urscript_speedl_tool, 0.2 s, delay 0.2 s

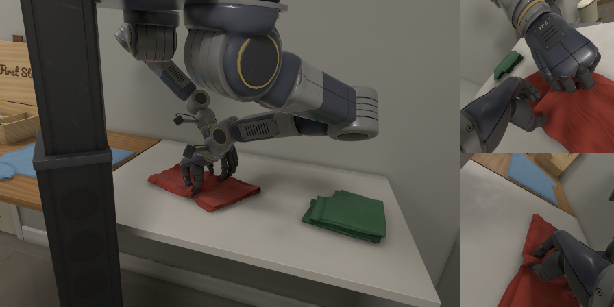R -84 443 808, -1 100 1, -73 -1 69, 2, tips 13 32 124, 21 48 125, 7 50 126, -13 46 121, -28 49 109. L -12 429 897, 3 100 -4, -72 5 69, 38, tips 15 -20 124, 21 -73 125, 4 -73 125, -12 -74 122, -28 -75 110. Base. Camera 462, 3 37 93, 100 -7 0

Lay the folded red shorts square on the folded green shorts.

speedl(in_tool([0.000, 0.000, 0.000, 0.00, 0.00, 0.00]), a=5) # right
rq_move(255) # right
set_thumb([0.000, 0.000, 0.000]) # right
set_index([0.000, 0.000, 0.000]) # right
set_middle([0.000, 0.000, 0.000]) # right
set_ring([0.000, 0.000, 0.000]) # right
set_little([0.000, 0.000, 0.000]) # right
speedl(in_tool([0.012, -0.002, 0.023, 0.10, -0.01, 0.00]), a=5) # left
rq_move(155) # left
set_thumb([0.000, 0.000, 0.000]) # left
set_index([0.000, 0.000, 0.000]) # left
set_middle([0.000, 0.000, 0.000]) # left
set_ring([0.000, 0.000, 0.000]) # left
set_little([0.000, 0.000, 0.000]) # left
set_base([0.000, 0.000, 0.00])
